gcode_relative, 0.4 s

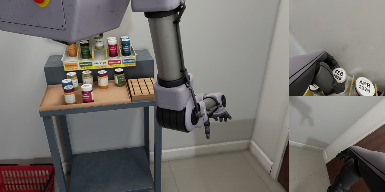R 513 -245 741, 18 -21 -96, 98 -6 20, 96, tips 15 -12 123, 26 105 124, 5 106 125, -16 106 122, -40 102 103. L 673 493 1027, 42 -5 -91, -10 -99 1, 43, tips 15 -17 125, 23 -75 125, 5 -75 125, -12 -43 56, -28 -40 51. Base. Camera -425 -476 1365, 76 46 -45, 51 -86 -2

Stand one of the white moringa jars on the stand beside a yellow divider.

T2 G91 G1 X3.8 Y3.2 Z-11.8 A0.0 B0.0 C0.0 S27.5
